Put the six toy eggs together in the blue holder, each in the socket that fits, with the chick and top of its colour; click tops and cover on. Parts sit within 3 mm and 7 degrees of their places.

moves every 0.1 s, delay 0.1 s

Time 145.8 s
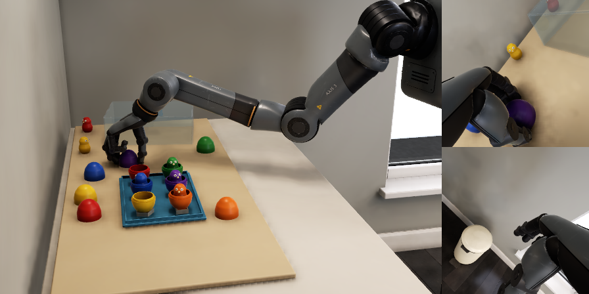C520 R652599686500600500463500593096t517487622i529606623m506607625r482607621e687619616 L439632599500600500597500477046t517487624i526424625m506425625r487460567e548604585

Lt501483498i500505499m500504499r500500497
Lt501483498i499507499m500506499
L501498500t501483497i499510498m500508498r500500497
L501495500m500509498r500500497
L501488499t501484498
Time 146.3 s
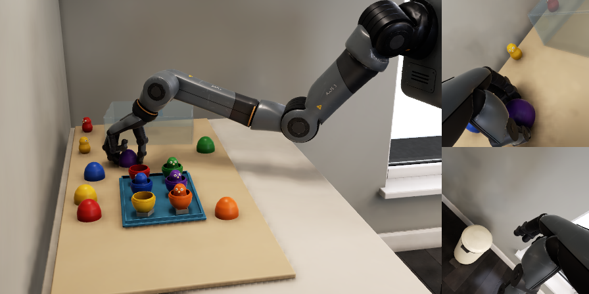C520 R651599686500600500463500593096t517487622i529606623m506607625r482607621e687619616 L439632599500600500597500478043t517485623i526425625m506426625r487460563e548604586

L501480497r500500497
L506473490500501500500
L513468482500502500500
L519470473500503500500i499509499r500499497
L524474465500504499500e505506492
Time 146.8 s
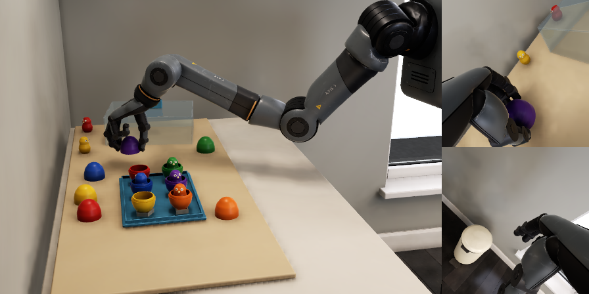C520 R651599686500600500463500593096t517487622i529606623m506607625r482607621e687619616 L442620594499600500597501476043t517486624i526425624m506427624r487460560e548604585

L527480461500504499500
L528484459500504499500
L529489458500504499500r500498499
L530493456500504499500
L530496455500504499500
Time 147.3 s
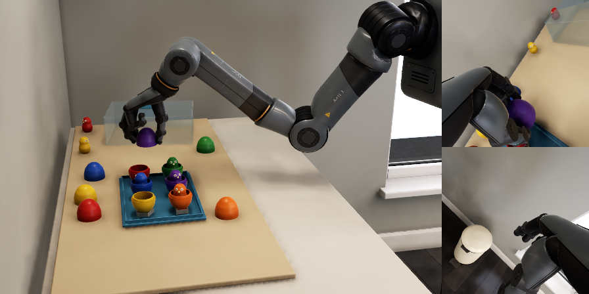C520 R652599686500600500463500593096t517487622i529606623m506607625r482607621e687619616 L457610573499600500595501469043t517486624i526425625m506427625r487458557e552608578

L529499457500504499500
L527504460500504499500
L524508465500503499500
L517512475500502499500
L510514485
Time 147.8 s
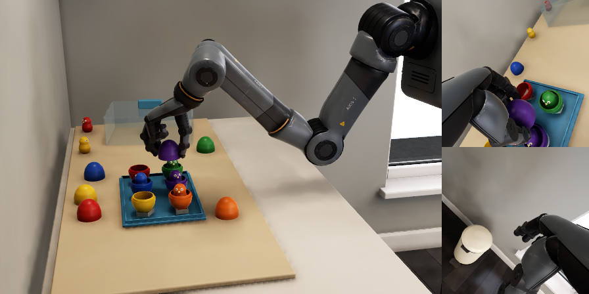C520 R652599686500600500463500593096t517487622i529606623m506607625r482607621e687619616 L472610551499600500593501462043t517486624i526425625m506427625r486457556e558613569

L505509493500501500500t502483498
hold
hold
L500506501500500499500
L500511501e503501505
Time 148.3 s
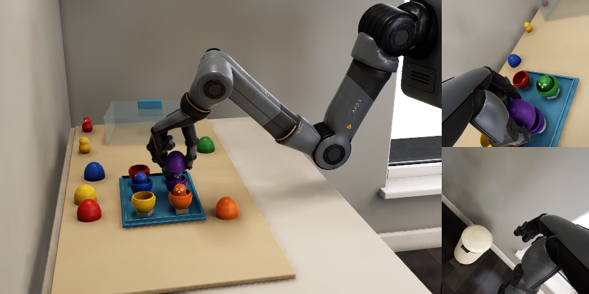C520 R652599686499600500463500593096t517487622i529606623m506607625r482607621e687619616 L475614547500600500592500461043t517485624i526425625m506427625r486457556e561614567

L500513501
L499513501
L500511500
L500507499
L500504499
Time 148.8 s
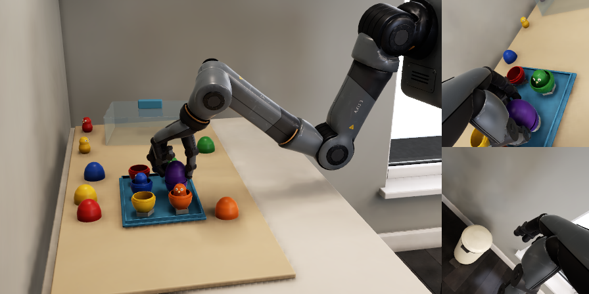C520 R652599686500600500463500593096t517487622i529606623m506607625r482607621e687619616 L474621547501600500592500461043t517485624i526425625m506427625r486457556e564615569

L500503500
L501503501
hold
hold
L500505500t502479496i499511498m500509497r500501501
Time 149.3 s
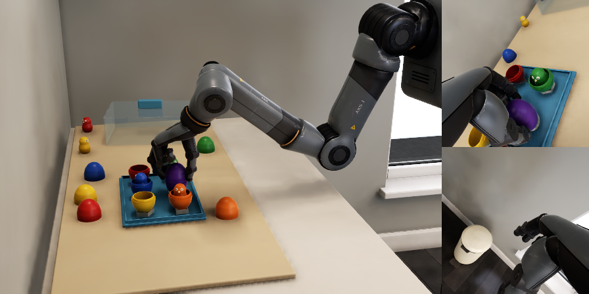C520 R652599686499600500463500593096t517487622i529606623m506607625r482607621e687619616 L475622547500600500592500461043t517485624i526425625m506427624r486457556e564615569

L500507500t503467492i499517496m500515495
L500510500t504461489i498520495m500517494
L500514500t504461488i498521495m500518494
L500517500t504461488
L500519500t503461488m500518494
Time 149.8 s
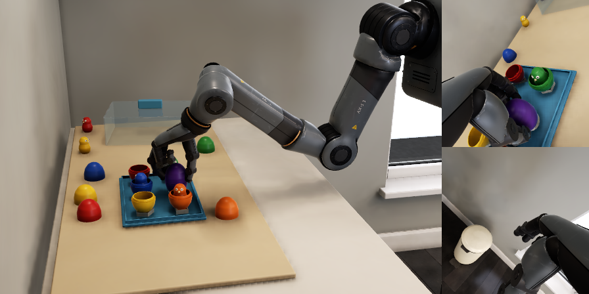C520 R652599686499600500463500593096t517487622i529606623m506607625r482607621e687619616 L475622547499600500592501461041t517484623i526426625m506427624r486458557e565615569

hold
hold
hold
L500509500t502480496i499511498m500510497
L499501500t501500500i500500501m500501500
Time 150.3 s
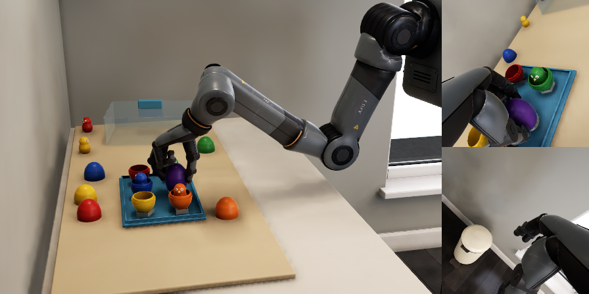C520 R653599686499600500463500593096t517487622i529606623m506607625r482607621e687619616 L475623547498600500592502461041t516484623i526426625m506427624r486458557e565616569

L499500499t500501500i500499500m500499500
Lt500501500i500498500
Lt500501500i500498500m500498500
Lt500501500i500498500m500497500
Lt500506500i501492500m500491501r500501504
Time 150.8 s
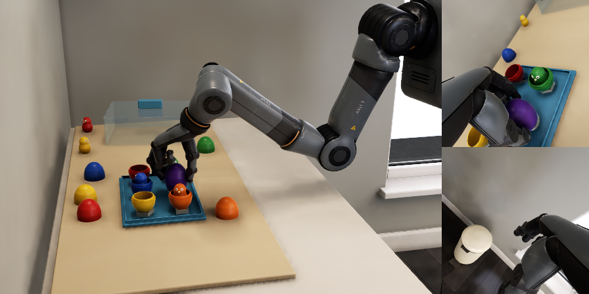C520 R652599686499600500463500593096t517487622i529606623m506607625r482607621e687619616 L475622547500600500592500461047t516487623i526423625m506424624r486458557e565615568

L500499500t500504500m500491500r500501505
L500490500t500502500i500495499m500494500r500501505
L499479501i500499500r500501505
L492472505r500501505
L483471510500499500500
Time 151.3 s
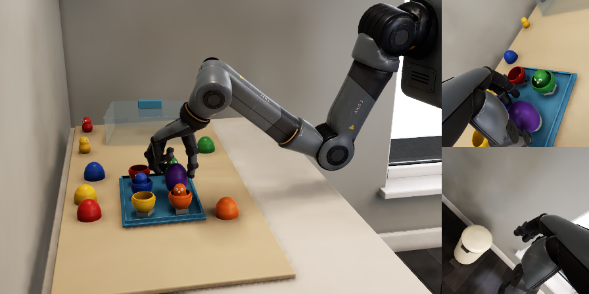C520 R652598686499600500463500593096t517487622i529606623m506607625r482607621e687619616 L474618547500600500592500461058t516491623i527416624m506416624r487459563e563615568

L471477516500497500500
L462485521500496500500
L457493525500496501500
L456499525499496501500
L456503525499496501500e478482510
